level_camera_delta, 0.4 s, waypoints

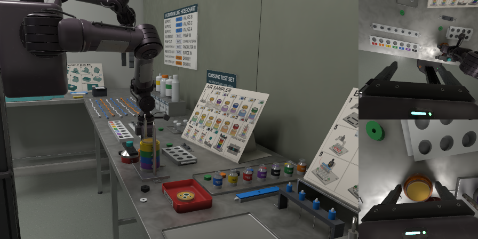R -134 438 1278, 0 100 0, 35 0 -94, 90. L -232 88 1462, 0 100 0, 43 0 -90, 110. Base. Camera 454, 0 23 97, 100 -1 0

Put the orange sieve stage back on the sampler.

R500500501500500500460 L500500500500500500500 B500500500
